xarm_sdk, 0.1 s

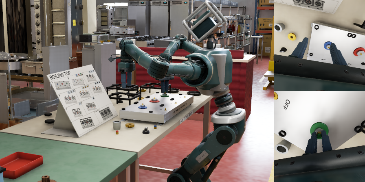R 318 -58 909, -1 0 -100, 58 81 -1, 14. L 384 363 1012, 0 0 -100, 0 -100 0, 60. Base. Camera -498 2233 1362, 40 -90 -18, -92 -40 0
right.set_servo_cartesian([318.4, -58.0, 909.1, -179.6, -0.2, 144.3])
right.set_gripper_position(107)
left.set_servo_cartesian([384.4, 362.9, 1011.9, -179.8, -0.1, 0.0])
left.set_gripper_position(462)
base.move(0.0, 0.0, 0.0)

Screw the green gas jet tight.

right.set_servo_cartesian([317.8, -58.9, 909.1, -179.6, -0.2, 140.0])
right.set_gripper_position(76)
left.set_servo_cartesian([384.4, 362.6, 1012.1, -179.8, -0.1, 0.0])
